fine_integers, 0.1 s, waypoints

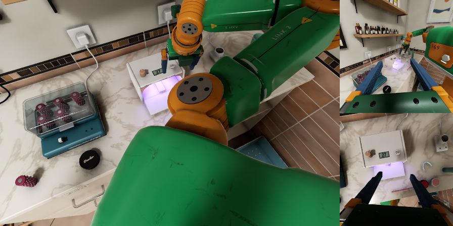R 177 -440 993, 18 -29 -94, -87 -49 -1, 80. L 348 82 1152, -16 -98 -7, -98 15 13, 80. Camera 73 -62 1400, 16 -45 -88, -94 -33 0
17737,-43965,99338,25434,-14829,4510,8000,34817,8153,115206,12063,-12458,9648,8000

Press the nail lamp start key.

done
